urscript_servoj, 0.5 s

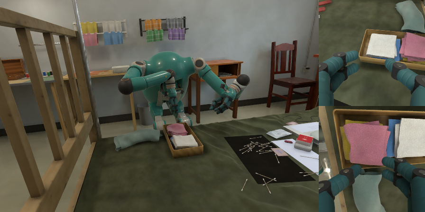R joints 113 49 -70 139 74 -99 114, 382 -57 183, 17 0 -99, 99 -3 17, 32, tips 0 -26 145, 12 24 147, -12 24 147. L joints 68 41 5 101 85 -94 40, 577 133 232, 10 -79 -61, -99 -6 -8, 42, tips 0 30 146, 12 -29 147, -12 -29 147. Torso joints 171. Base. Camera 1448 -365 597, -93 19 -32, 22 97 -6
servoj([1.9675, 0.8601, -1.2194, 2.4173, 1.2986, -1.7347, 1.9913]) # right
rq_move(189) # right
set_thumb([0.000, -0.026, 0.145]) # right
set_index([0.012, 0.024, 0.147]) # right
set_middle([-0.012, 0.024, 0.147]) # right
servoj([1.1878, 0.7211, 0.0848, 1.7593, 1.4895, -1.6334, 0.6938]) # left
rq_move(171) # left
set_thumb([0.000, 0.030, 0.146]) # left
set_index([0.012, -0.029, 0.147]) # left
set_middle([-0.012, -0.029, 0.147]) # left
set_torso([0.171])
set_base([0.000, 0.000, 0.0000])

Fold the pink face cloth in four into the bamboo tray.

servoj([1.9843, 0.9240, -1.1669, 2.3775, 1.3720, -1.7238, 1.9137]) # right
set_index([0.012, -0.029, 0.146]) # left
set_middle([-0.012, -0.029, 0.146]) # left
set_base([0.000, 0.000, 0.0002])
